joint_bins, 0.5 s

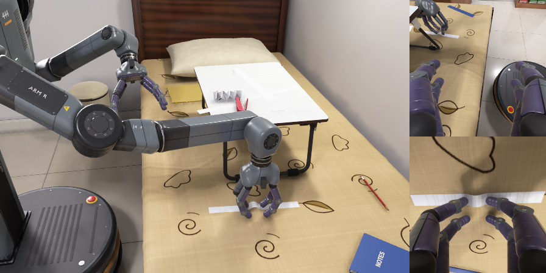R joints 51 17 -49 46 45 -82 23, 773 -270 538, 0 -1 -100, 100 -7 0, 35, tips 22 -28 176, 22 26 176, -22 27 176, -22 -27 176. L joints -19 21 0 141 63 -90 37, 435 93 725, 14 -74 -66, -99 -14 -4, 151, tips 22 88 176, 22 -88 176, -22 -88 176, -22 88 176. Torso joints 473. Camera 490 -1050 1321, 13 83 -54, 99 -16 0

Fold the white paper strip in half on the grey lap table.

127 129 128 130 128 128 129 0 128 148 120 128 99 116 128 100 116 128 156 116 128 128 128 128 128 128 128 255 128 128 128 128 128 128 128 128 128 128 128 128 128
